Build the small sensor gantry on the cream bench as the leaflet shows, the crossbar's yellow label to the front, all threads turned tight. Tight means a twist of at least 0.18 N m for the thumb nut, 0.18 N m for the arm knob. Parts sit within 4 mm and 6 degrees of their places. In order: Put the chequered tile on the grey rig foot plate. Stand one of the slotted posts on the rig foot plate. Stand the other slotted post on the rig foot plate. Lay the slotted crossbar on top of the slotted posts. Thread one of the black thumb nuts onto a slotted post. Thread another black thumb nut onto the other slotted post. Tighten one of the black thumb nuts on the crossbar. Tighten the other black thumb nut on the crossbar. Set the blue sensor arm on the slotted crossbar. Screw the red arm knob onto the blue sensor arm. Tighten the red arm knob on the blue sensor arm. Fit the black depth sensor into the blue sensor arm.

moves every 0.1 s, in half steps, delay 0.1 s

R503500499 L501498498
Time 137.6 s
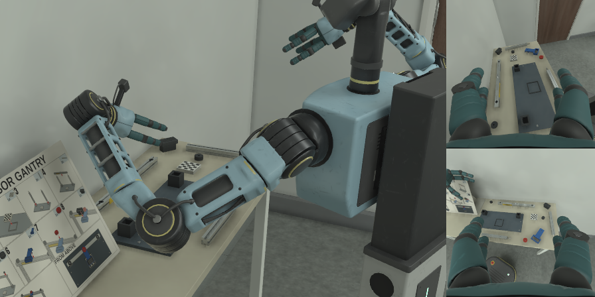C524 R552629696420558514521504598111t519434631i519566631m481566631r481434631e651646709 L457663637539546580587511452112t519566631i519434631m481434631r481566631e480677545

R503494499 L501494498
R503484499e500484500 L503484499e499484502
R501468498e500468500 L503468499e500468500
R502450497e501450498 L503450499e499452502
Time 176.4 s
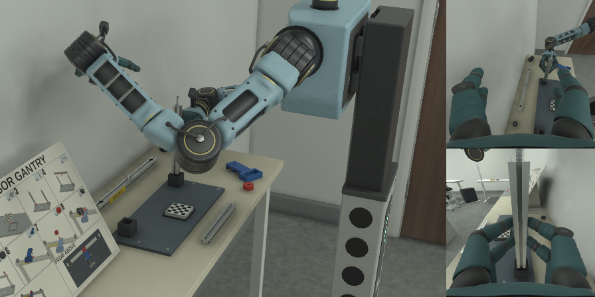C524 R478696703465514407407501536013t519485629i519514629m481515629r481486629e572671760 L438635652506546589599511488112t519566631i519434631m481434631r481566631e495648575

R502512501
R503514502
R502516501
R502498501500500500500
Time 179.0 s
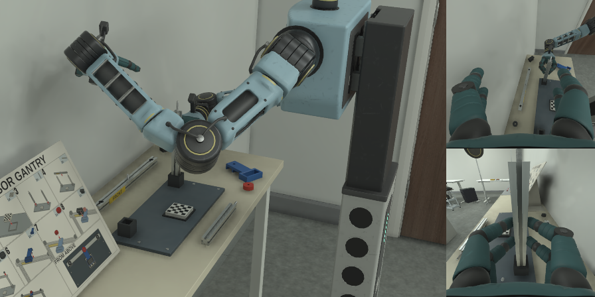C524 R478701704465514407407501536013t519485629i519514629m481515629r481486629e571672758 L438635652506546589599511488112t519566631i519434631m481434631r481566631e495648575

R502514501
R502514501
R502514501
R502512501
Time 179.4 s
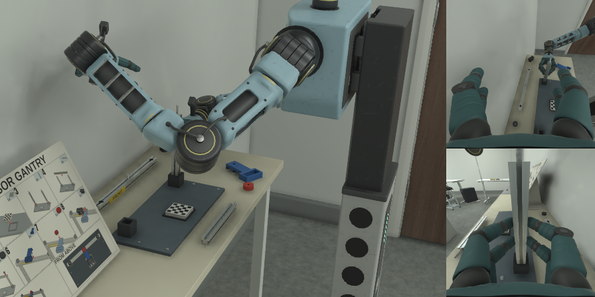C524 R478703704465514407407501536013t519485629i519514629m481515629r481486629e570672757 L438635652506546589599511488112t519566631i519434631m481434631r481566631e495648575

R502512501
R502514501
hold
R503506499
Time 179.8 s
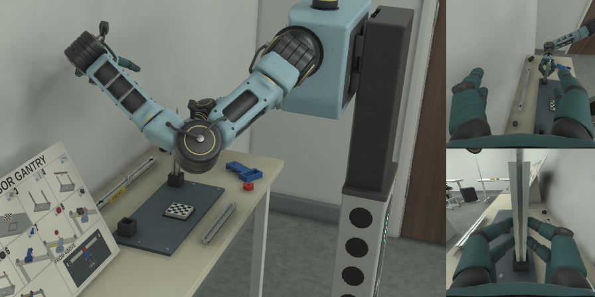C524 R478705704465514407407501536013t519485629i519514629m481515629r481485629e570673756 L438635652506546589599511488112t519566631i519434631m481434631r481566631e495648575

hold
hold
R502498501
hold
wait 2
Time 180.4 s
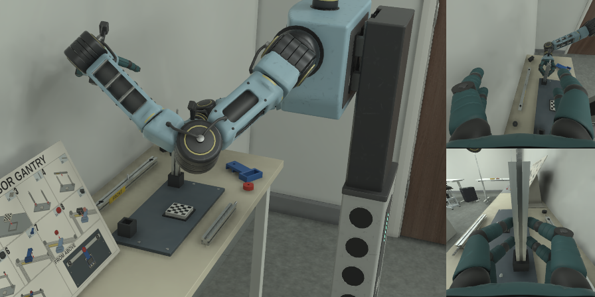C524 R478706704465514407407501536013t519485629i519514629m481515629r481485629e570673756 L438635652506546589599511488112t519566631i519434631m481434631r481566631e495648575

hold
R502502501t500513495i500477488m500477488r500524488 L526504515496502500500t500488500i500512500m500512500r500488500
Rt501500500i500501500m500499500r500499500 L554510530488502500500
Rt500498500i500502500m500502500r500498500 L588522547477504501500t500489500i500511500m500511500r500489500
R504502505t500496500i500504500m500504500r500496500 L612532558468506500500t500489499i500511499m500511499r500489499
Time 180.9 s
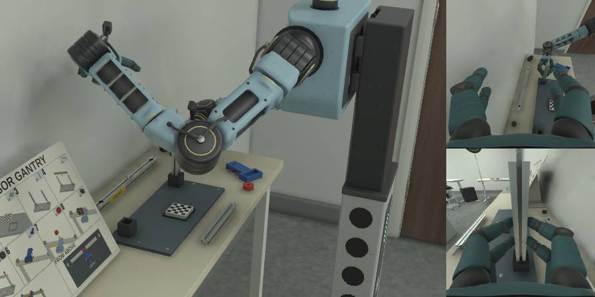C524 R478706704465514407407501536014t519484629i519515629m481515629r481484629e570673756 L441636654506548588599511487099t519557632i519442632m481442632r481558632e496649575

R511498525m500503500 L629542565461506501500t500489500i500511500m500511500r500489500
R519494547 L639552566454508500500t500489500i500511500m500511500r500489500
R527490563503502499500t500497501i500503501m500503501r500497501 L644560562451508502500t500488500i500512500m500512500r500488500
R531490563508502498500t500497501i500504501m500504501r500496501 L644570557448508503500t500488500i500511500m500511500r500489500
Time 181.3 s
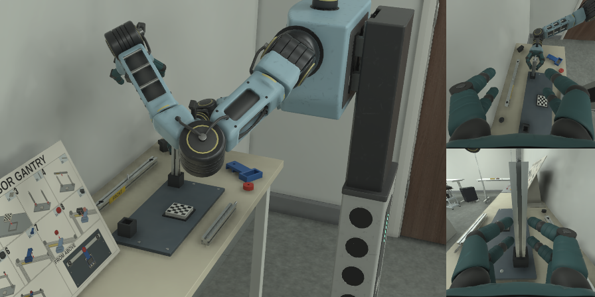C524 R479706707465514407407501536022t519481629i519519629m481519629r481481630e571672757 L460643664508564576598508482074t519544631i519454631m481454631r481546631e497647572

R532490554518506492500t500496501i500504501m500504501r500496501 L640580548444508506500t500488500i500512500m500512500r500489500
R536492543532512488500i500504501m500504501r500497501 L635588541442510506500t500488500i500512500m500512500r500488500e459518573
R548492538546516480500 L628598530441510508500t500495500i500512500m500512500r500488500e462526589
R558490535552520476500 L622606520440510510500t500495500i500505500m500505500r500495500e463520591
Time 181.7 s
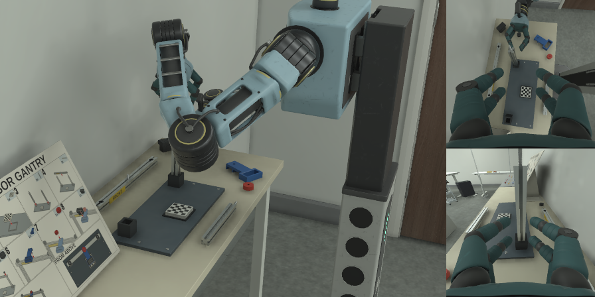C524 R484705717462524410408501539029t519477631i519523630m481523630r481477631e578669764 L483656672510585553597504476046t519529631i519467631m481467631r481533631e492647578

R563488535549518477500r500499500 L613618506440510513500i500505500m500505500r500495500e460498581
R559488530541516479500 L601626492441510515500t500491498i500512497m500512497r500488497e457482572
R541492521526510487500 L585636474443510516500t500499499i500502499m500502499r500498499e462478561
R522494510 L569642458447508517500t500501500r500499500e480494553
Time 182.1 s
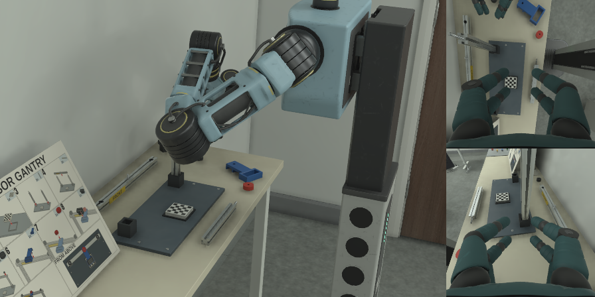C524 R493704723459552425412500548031t519476631i519524631m481524631r481476631e589657776 L501675674506598521595501470031t519523631i519476631m481476631r481524631e486649592

L553646442454508513500t500503501i500497501m500497501r500503501
L538646432461508513500
L522640423472506510500
L508628420483504506500
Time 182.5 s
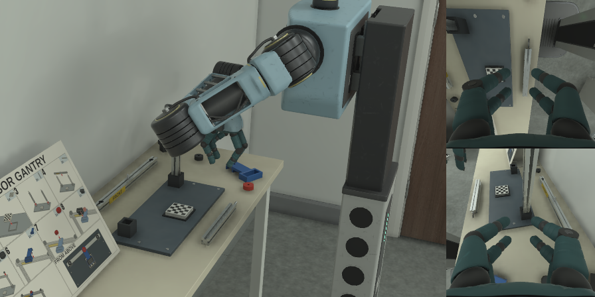C524 R496704725459557429414500550031t519476631i519524631m481524631r481476631e591653779 L510699666497600494594500466032t519524631i519476631m481476631r481523631e484650598

L496606425
L491582438
L494552458498500499500
hold
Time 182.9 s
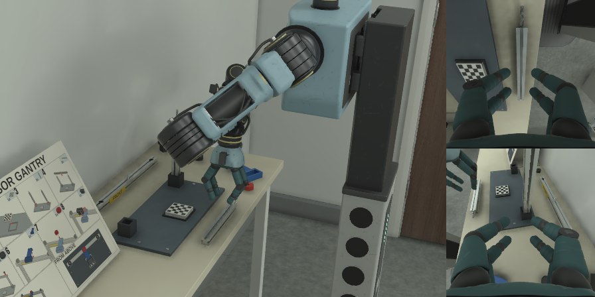C524 R496704724459557429414500550031t519476631i519524631m481524631r481476631e591653779 L510718654494599486593500464032t519524631i519476631m481476631r481524631e488652591

hold
hold
hold
hold
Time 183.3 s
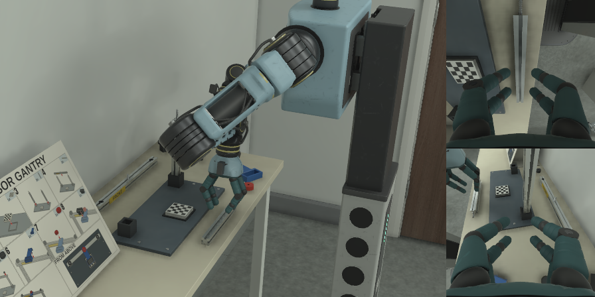C524 R496704725459557429414500550031t519476631i519524631m481524631r481476631e591653779 L510721652495599485594500465032t519524631i519476631m481476631r481524631e489651588

hold
hold
R502500497
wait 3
L501500498
L500512496
L498528495499500502500
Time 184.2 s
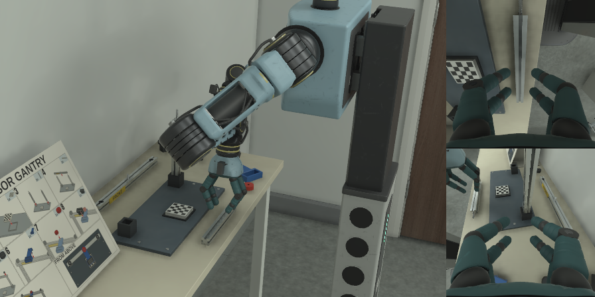C524 R496704724459557429414500550031t519476631i519524631m481524631r481476631e591653779 L510721651495599485594500465032t519524631i519476631m481476631r481524631e489651588

L498542495
L500546496
L500544496
L501538498
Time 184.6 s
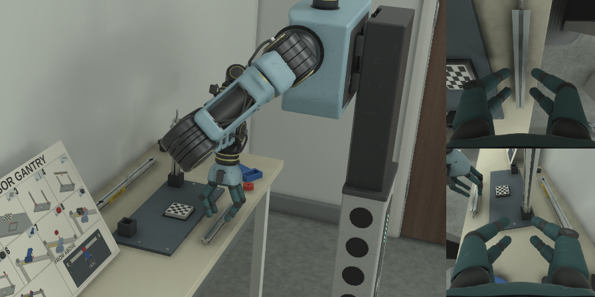C524 R496704724459557429414500550031t519476631i519524631m481524631r481476631e591653779 L510727651494599485594500465032t519524631i519476631m481476631r481524631e490653589

L499526497
L501512498
L501504498502500501500
Lt500494500i500506500m500506500r500494500
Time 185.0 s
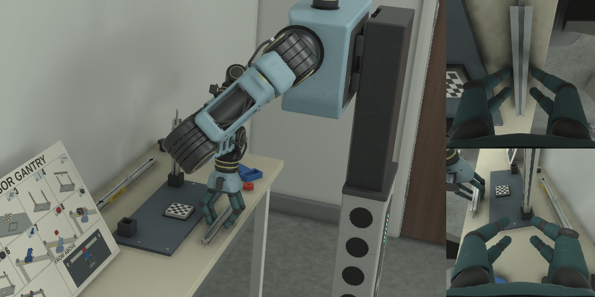C524 R496704724459557429414500550031t519476631i519524631m481524631r481476631e591653779 L509731651494599485594500465032t519524631i519476631m481476631r481524631e491654589

Lt500493499i500508498m500508498r500492498
Lt500481493i500528488m500528488r500472488
Lt500471485i500542474m500542474r500458474
Lt500471483i500541470m500542470r500458470
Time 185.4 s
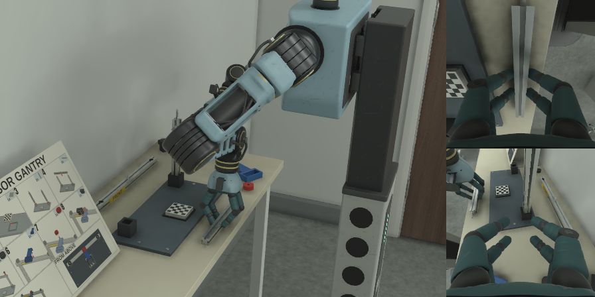C524 R496704724459557429414500550031t519476631i519524631m481524631r481476631e591653779 L509732651494599485594500465014t519515629i519486629m481485629r481515629e491654589

L501498498i500540471
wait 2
L501474498
L499450497
L491432491
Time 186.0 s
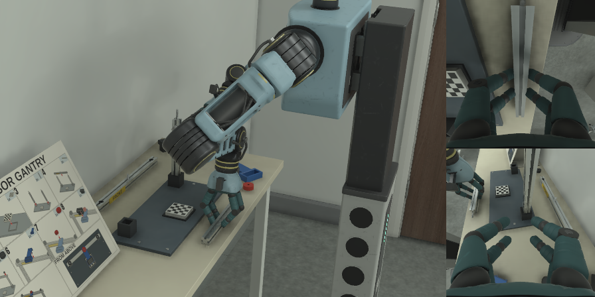C524 R496704724459557429414500550031t519476631i519524631m481524631r481476631e591653779 L509731651494599485594500465013t519515629i519486629m481486629r481515629e491654589

L478428481501498498500
L454420468510484490500
L434416454521468479500
L422416447535450474500
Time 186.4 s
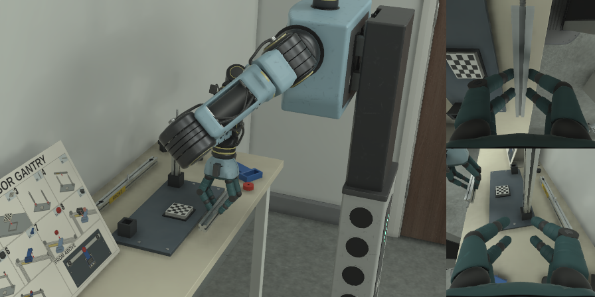C524 R496704724459557429414500550031t519476631i519524631m481524631r481476631e591653778 L506719648496599487594499467013t519515629i519486629m481486629r481515629e489648583

L416420446549438470500
L412426449560428474500
L410432452571420480500
L412442456576418492500
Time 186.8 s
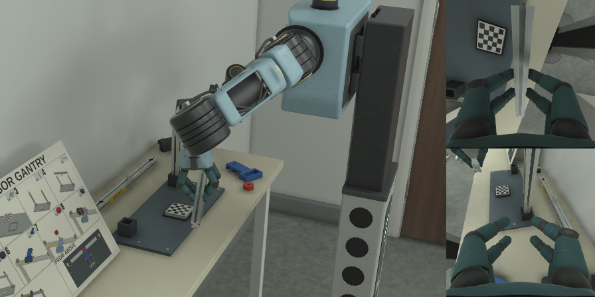C524 R496704724459557429414500550031t519476631i519524631m481524631r481476631e591653778 L494707641513598512599488495013t519515629i519486629m481486629r481515629e498630562

L415450460577416506500
L419460464573418517500
L426470468565422527500
L434478470557426534500
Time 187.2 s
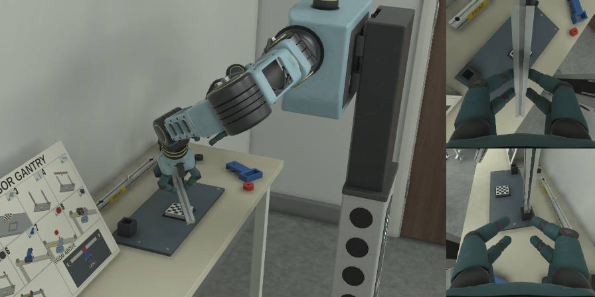C524 R496704724459557429414500550031t519476631i519524631m481524631r481476631e591653778 L480698636499584555592479532013t519515629i519486629m481486629r481515629e515614549

L440484476549430539500t500473485
L447490480543434542500
L452496483535436544500
L455502486527436547500
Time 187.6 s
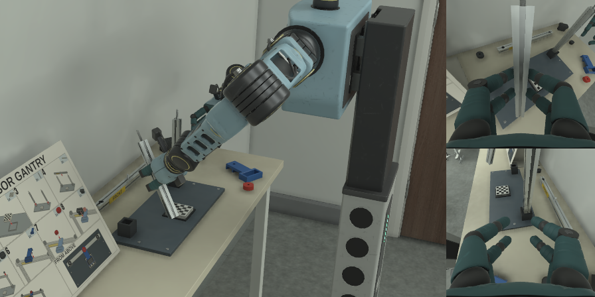C524 R496704724459557429414500550031t519476631i519524631m481524631r481476631e591653778 L469694633460560570578482560013t519515629i519486629m481486629r481515629e521609547

L457506490520438550500
L460510494513440551500
L464512498508444548500
L470514501503452540500
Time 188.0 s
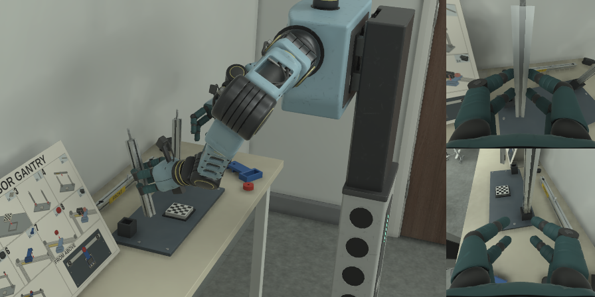C524 R496704724459557429414500550031t519476631i519524631m481524631r481476631e591653778 L460693631425535556557490582013t519515629i519486629m481486629r481515629e514618550

L475514504499460534500
L485510506499474522500
L495508504499486513500
hold
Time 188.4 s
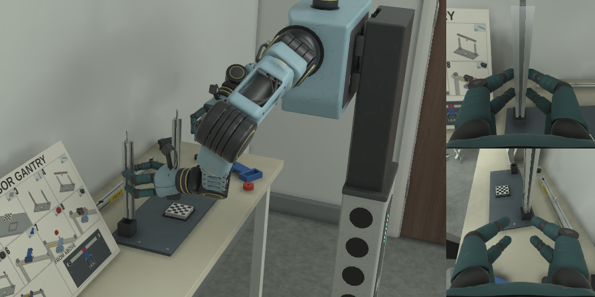C524 R496704724459557429414500550031t519476631i519524631m481524631r481476631e591653778 L454695631409517537537499593013t519515629i519486629m481486629r481515629e508632555

hold
hold
hold
hold
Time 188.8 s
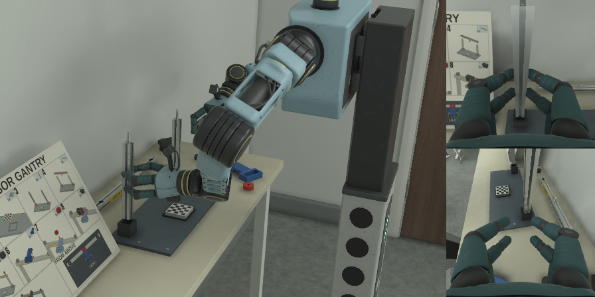C524 R496704724459557429414500550031t519476631i519524631m481524631r481476631e591653779 L454695631407515535535500594013t519515629i519486629m481486629r481515629e507634557

hold
L503498502
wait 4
L500502500500498500500
L498508499501498498500
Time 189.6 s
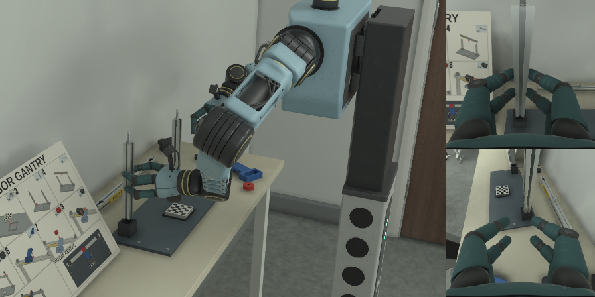C524 R496704724459557429414500550031t519476631i519524631m481524631r481476631e591653778 L454695631407515535535500594013t519515629i519486629m481486629r481515629e507634557

L497510498
L497512498
L498512499
L500514500
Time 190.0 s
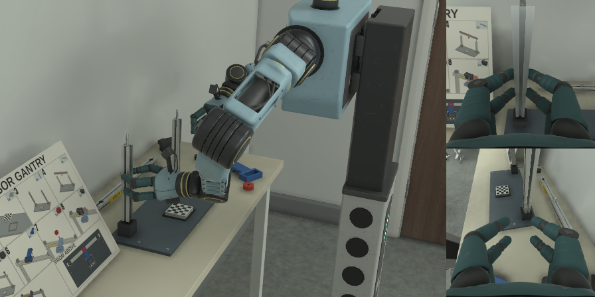C524 R496704724459557429414500550031t519476631i519524631m481524631r481476631e591653778 L453697631407516534534499594013t519515629i519486629m481486629r481515629e507635557

L502514501
L503514499
L503514499
L503514499
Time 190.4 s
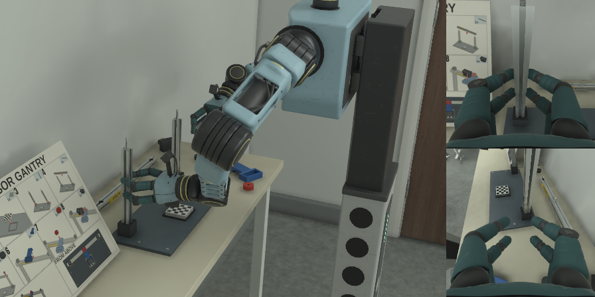C524 R496704724459557429414500550031t519476631i519524631m481524631r481476631e591653778 L453700631407516534534499594013t519515629i519486629m481486629r481515629e507637558

L502514501
L502514501
L503514499
L503514499
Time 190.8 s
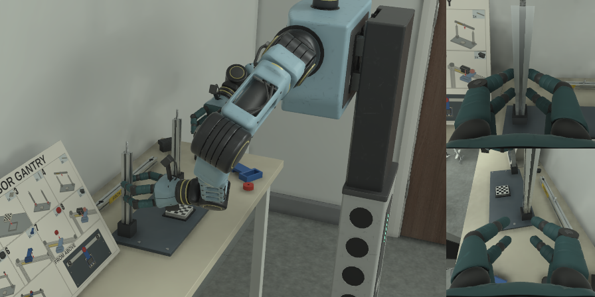C524 R496704724459557429414500550031t519476631i519524631m481524631r481476631e591653778 L453703631407516534534499594013t519515629i519486629m481486629r481515629e506639559

L503514499t500474486m500540470r500459469
L502512501
L501514498
L501514498
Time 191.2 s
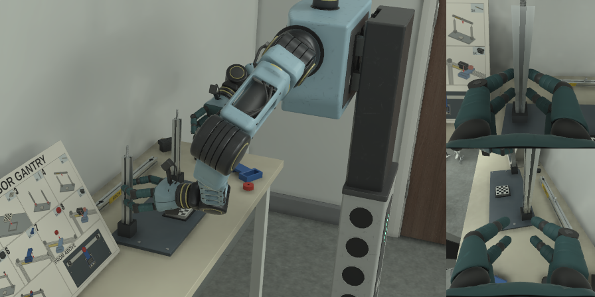C524 R496704724459557429414500550031t519476631i519524631m481524631r481476631e591653778 L453705631407516534534499594013t519515629i519486629m481486629r481515629e506641560

L503514499
L502514501
hold
L503506499
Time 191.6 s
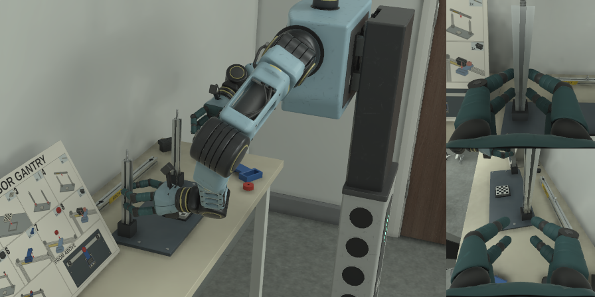C524 R496704724459557429414500550031t519476631i519524631m481524631r481476631e591653779 L453707631407515534534499594013t519515629i519486629m481486629r481515629e506642561

hold
hold
L500500500
hold
hold
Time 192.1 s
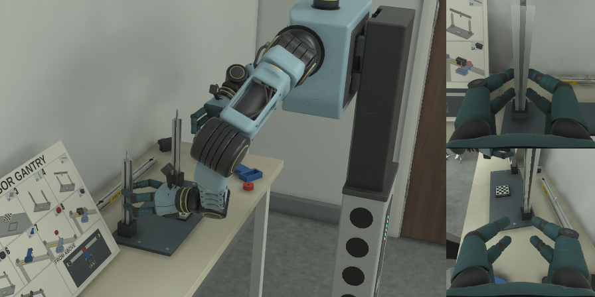C524 R496704724459557429414500550031t519476631i519524631m481524631r481476631e591653778 L453707631407515534534499594013t519515629i519486629m481486629r481515629e506642561

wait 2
L503500499
Lt500477489i500535477m500536476r500464475
Lt500490496i500516492m500517492r500483492
Lt500501500i500499500m500499500r500501500
Lt500503500i500497500m500497500r500503500
Lt500504500i500496500m500496500r500504500
hold
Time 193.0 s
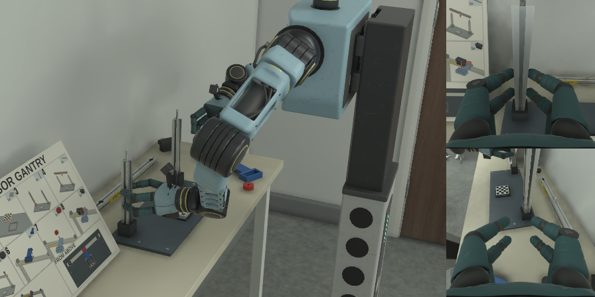C524 R496704724459557429414500550031t519476631i519524631m481524631r481476631e591653778 L453707631407516534534499594019t519518629i519483629m481483629r481517629e506642561

Lt500501500
Lt500502501i500497501m500497501r500503501
Lt500503501i500496501m500496501r500504501
Lt500504501i500496501
L504498497t500503501i500496501m500497501r500503501
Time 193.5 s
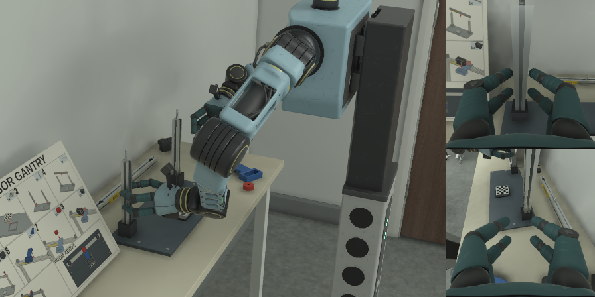C524 R496704724459557429414500550031t519476631i519524631m481524631r481476631e591653779 L453707631407516534534499594027t519522630i519479630m481478630r481521630e506642561

L521496491
L544492483
L561486477
L565482474499504497500
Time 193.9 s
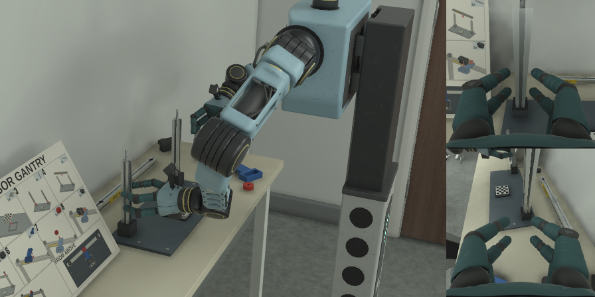C524 R496704724459557429414500550031t519476631i519524631m481524631r481476631e591653778 L456707630407516534534499594032t519524631i519476631m481476631r481523631e507641560

L554476473496510491500
L541468472494520483500
L527458472487532474500
L519448470482540467500
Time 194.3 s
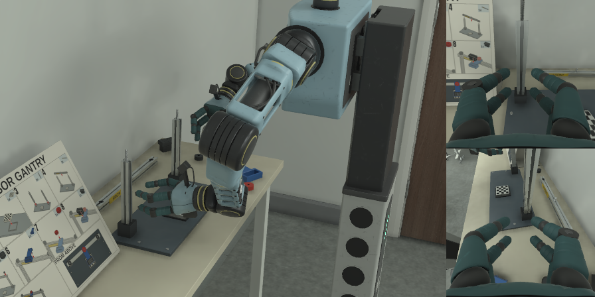C524 R496704724459557429414500550031t519476631i519524631m481524631r481476631e591653778 L466703625411523540541499591032t519524631i519476631m481476631r481524631e511630553

L516444472476546464500
L514442476471550461500
L509444480468552464500
L508444482464554466500
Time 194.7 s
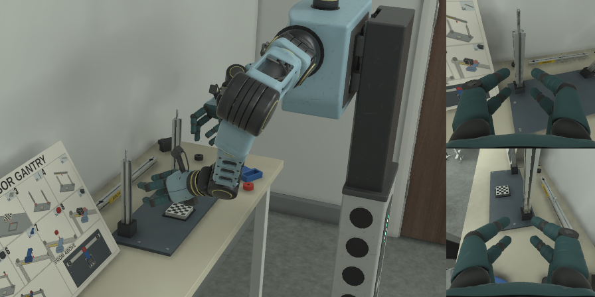C524 R496704724459557429414500550031t519476631i519524631m481524631r481476631e591653778 L468696622427542554559500581032t519524631i519476631m481476631r481524631e519612548

L504448484459552470500e565426497
L502450485457550474500e573470492
L501448489453552478500e557500493
L498446492448556483500e526510494
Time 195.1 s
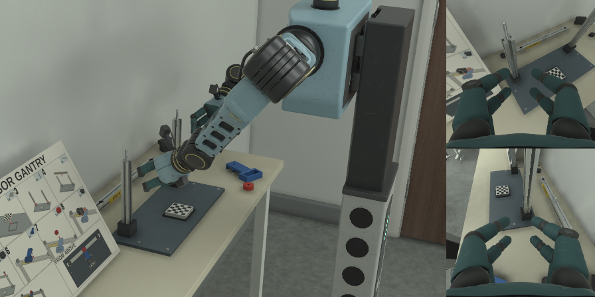C524 R496704724459557429414500550031t519476631i519524631m481524631r481476631e591653778 L469688620453565560580502560032t519524631i519476631m481476631r481524631e530597547

L496444495442562486500
L492440502436566492500
L489438512432570499500
L486436522429572509500
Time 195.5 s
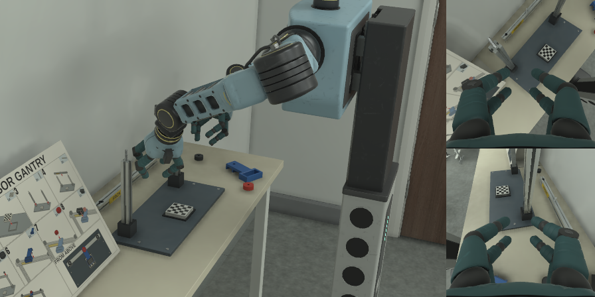C524 R496704724459557429414500550031t519476631i519524631m481524631r481476631e591653778 L469680619479585548596508528032t519524631i519476631m481476631r481524631e532599546

L480438539431572517500
L476444555437568522500
L467454580451552523500
L460470601467536518500
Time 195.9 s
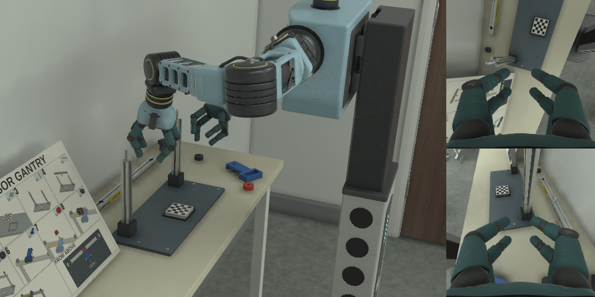C524 R496704724459557429414500550031t519476631i519524631m481524631r481476631e591653778 L467671623487597519597516483032t519524631i519476631m481476631r481524631e515609549

L454492623e363598611
L453514639493510508500e379586627
L455536647
L456552649
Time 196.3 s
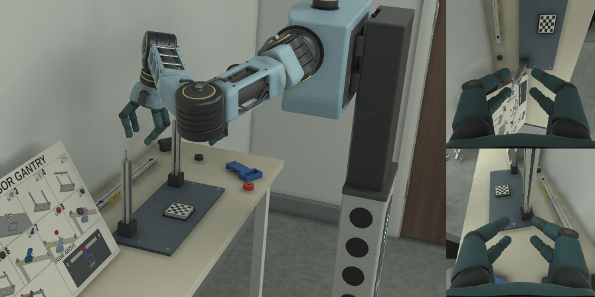C524 R495704724459557429414500550031t519476631i519524631m481524631r481476631e591653779 L459669640482598507592520466032t519524631i519476631m481476631r481524631e493626565

L458568646
L460582642e450544635
L462594634502500501500
L463602628
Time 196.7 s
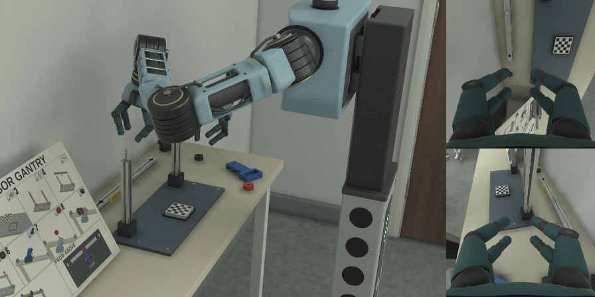C524 R496704724459557429414500550031t519476631i519524631m481524631r481476631e591653779 L452678664481598506592520465032t519524631i519476631m481476631r481524631e481636587

L466614618
L469624609
L474630593
L479632575
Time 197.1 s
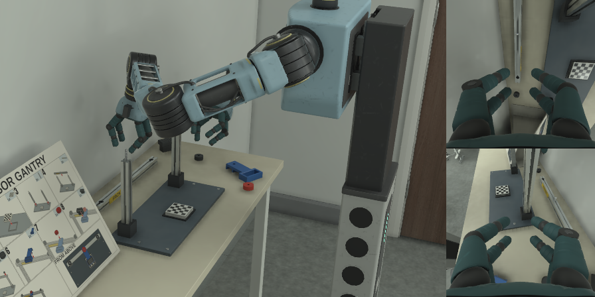C524 R496704724459557429414500550031t519476631i519524631m481524631r481476631e591653779 L445696684482598506592519465032t519524631i519476631m481476631r481524631e478642607

L485620551
L490602531
L496570516
L499540506
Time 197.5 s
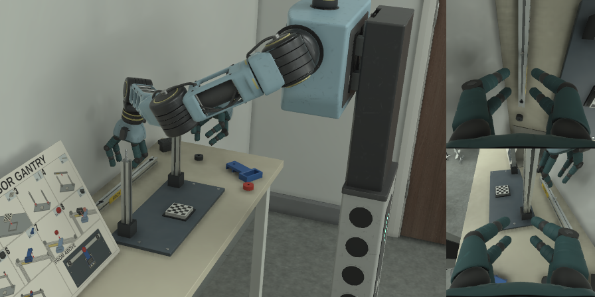C524 R496704724459557429414500550031t519476631i519524631m481524631r481476631e591653779 L442716694482598506592519465032t519524631i519476631m481476631r481524631e482647621

hold
hold
hold
hold
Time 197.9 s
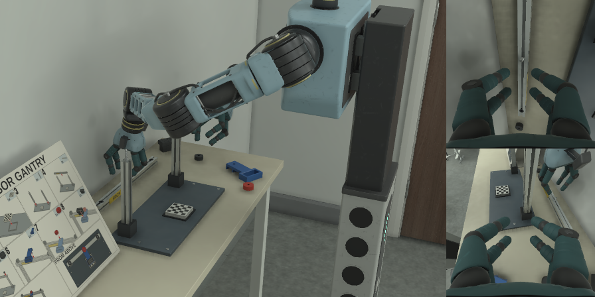C524 R496704724459557429414500550031t519476631i519524631m481524631r481476631e591653779 L442721695481598507592520465032t519524631i519476631m481476631r481524631e483649623

hold
hold
L500498496
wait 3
L498522499
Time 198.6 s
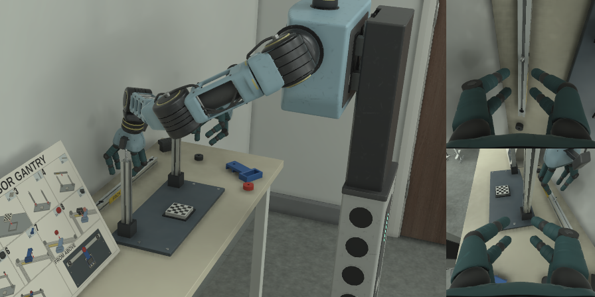C524 R496704724459557429414500550031t519476631i519524631m481524631r481476631e591653779 L441721695481598507591520465032t519524631i519476631m481476631r481524631e483649622

L497544498499502502500
L497558501
L498556499
L501540498
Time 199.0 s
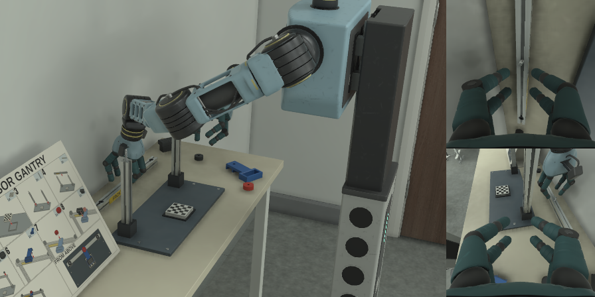C524 R496704724459557429414500550031t519476631i519524631m481524631r481476631e591653779 L441729695481598507591520464032t519524631i519476631m481476631r481524631e485651626

hold
hold
Lt500495500i500505500m500505500r500495500
Lt500489500i500511500m500511500r500489500
